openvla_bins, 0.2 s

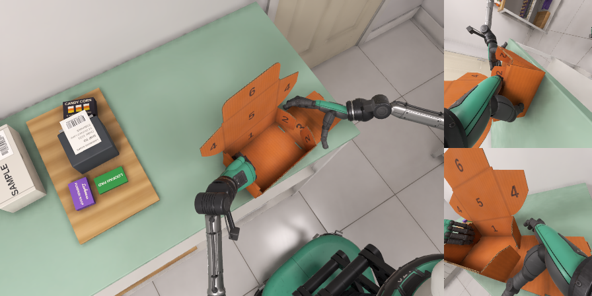R 239 -56 1012, -66 69 29, -65 -72 23, 96, tips 15 -36 106, 21 130 107, 4 130 108, -13 131 104, -30 124 85. L 38 69 962, -21 -13 97, -90 42 -14, 4, tips 16 -40 122, 21 -61 124, 5 -57 125, -13 -55 122, -28 -57 109. Base. Camera 962, 2 -35 -94

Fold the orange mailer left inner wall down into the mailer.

124 123 131 132 131 115 255 128 128 128 128 128 128 128 128 128 128 128 128 128 128 128 128 128 128 128 128 128 0 128 128 128 128 128 128 128 128 128 128 128 128 128 128 128 128 128 128
